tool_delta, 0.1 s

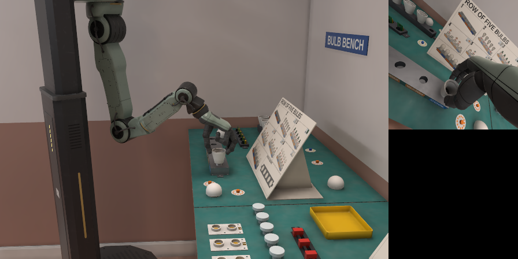R 87 499 1447, 0 100 0, 100 0 4, 48, tips 20 22 149, 31 89 150, 8 90 150, -14 51 68. Base. Camera 593, 0 28 96, 100 2 0

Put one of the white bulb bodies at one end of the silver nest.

R500500509500500500485t500511499i499495500m500493499r500500500 B500500500
